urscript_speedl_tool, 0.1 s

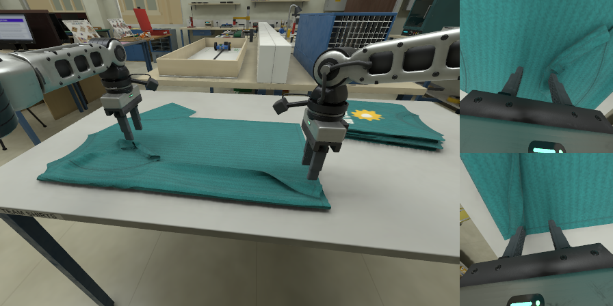R 181 282 339, -1 100 -7, 11 7 99, 46. L -286 282 507, 0 100 1, -5 1 -100, 50. Base. Head 6 36. Camera 1124, 0 58 81, 100 0 0

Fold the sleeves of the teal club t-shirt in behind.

speedl(in_tool([0.017, -0.008, -0.038, -0.12, 0.05, 0.01]), a=5) # right
rq_move(148) # right
speedl(in_tool([0.002, 0.034, -0.033, 0.00, 0.00, -0.38]), a=5) # left
rq_move(139) # left
set_base([0.000, 0.000, 0.00])
set_head([0.00, 0.00])
